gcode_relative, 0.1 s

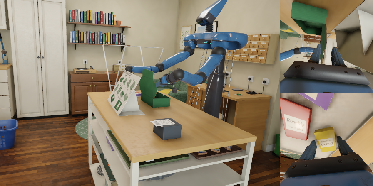R 741 -278 859, 10 -14 -98, 80 61 0, 69. L 670 304 1030, 13 -87 -48, 99 11 7, 36. Base. Camera 1389 1654 1309, -38 -90 -22, -93 38 5

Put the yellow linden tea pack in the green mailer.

G4 P0
